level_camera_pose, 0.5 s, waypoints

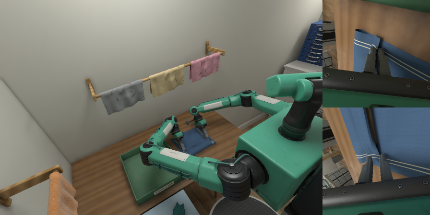R 214 924 829, 30 75 -59, -35 66 66, 14. L 35 926 732, 31 75 -59, -34 67 66, 5. Base. Camera 1730, -8 60 80, 99 13 0
R554731457530575441465566566014 L509732433531575441466567566005 B500500500

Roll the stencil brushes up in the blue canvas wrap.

R552727460530576442465565567018 L508729435531576442465565567015
